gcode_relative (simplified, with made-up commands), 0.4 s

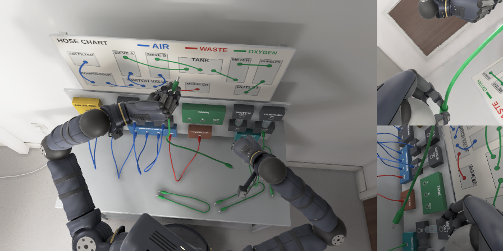R 441 -212 523, 28 -20 -94, 58 82 0, 26, tips 15 19 124, 15 75 125, 7 43 74, -10 40 66, -21 39 60. L 484 34 801, 94 -35 1, 35 94 0, 0, tips 15 -37 124, 16 -59 125, 7 -45 63, -10 -43 56, -22 -41 51. Base. Camera 95 -91 1442, 41 9 -91, 20 -98 -1

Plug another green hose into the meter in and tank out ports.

T1 G91 G1 X-1.5 Y-0.8 Z23.0 A0.1 B-0.5 C3.0 S25.4
